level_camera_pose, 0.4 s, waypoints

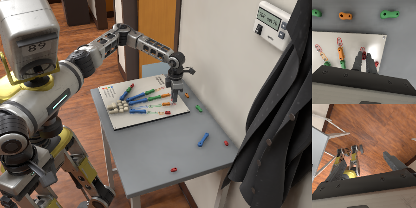R -275 615 402, 0 100 0, -37 0 -93, 110. L 99 858 1103, 0 100 -1, 18 -1 -98, 13. Base. Camera 910, 1 63 78, 100 -1 0
R431654351500600500463500407110 L525714526500600499518499402013 B500500500

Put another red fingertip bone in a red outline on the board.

L524717527500600500517500401000
